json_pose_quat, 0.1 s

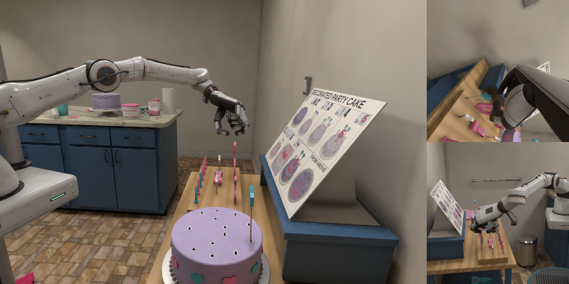R 577 602 1047, 20 -46 -87, 96 27 8, 8, tips 24 45 155, 25 89 157, 9 62 105, -14 57 93, -31 56 84. Camera 827 -350 1306, -32 91 -28, 94 33 2
{"arm": {"position": [0.577, 0.602, 1.047], "rotation": [0.227, 0.591, 0.764, -0.125], "gripper": 0.008, "thumb": [0.024, 0.045, 0.155], "index": [0.025, 0.089, 0.157], "middle": [0.009, 0.062, 0.105], "ring": [-0.014, 0.057, 0.093], "little": [-0.031, 0.056, 0.084]}}

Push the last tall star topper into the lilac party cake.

{"arm": {"position": [0.575, 0.615, 1.037], "rotation": [0.219, 0.594, 0.765, -0.117], "thumb": [0.024, 0.046, 0.155], "index": [0.025, 0.088, 0.156], "middle": [0.008, 0.062, 0.105], "little": [-0.030, 0.056, 0.084]}}
